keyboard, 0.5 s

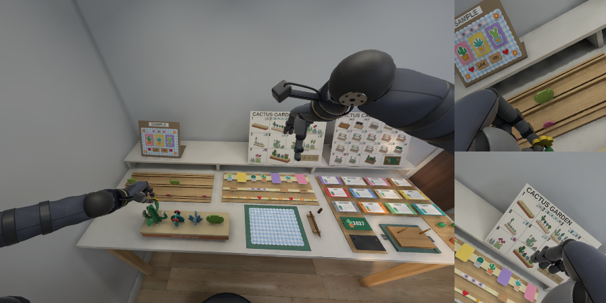R 184 261 339, 0 100 0, 8 0 100, 96, tips 15 -12 123, 21 106 124, 4 106 125, -13 107 122, -28 104 102. L -316 566 345, 18 98 10, 5 9 -99, 0, tips 15 -40 125, 16 -55 125, 7 -44 68, -10 -41 60, -21 -41 54. Base. Head 5 41. Camera 729, 0 66 75, 100 0 0

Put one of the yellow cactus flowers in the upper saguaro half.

L> a1 f7 k2 e1
